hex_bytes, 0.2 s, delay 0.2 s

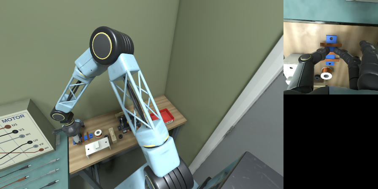R -423 767 427, 0 100 0, -43 -1 91, 10, tips 0 -15 175, 30 97 176, 0 19 178, -30 95 176. Camera 1647, 0 66 75, 100 0 0

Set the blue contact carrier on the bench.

800800800800800800D1C80073883080088E79E80091585780089D784
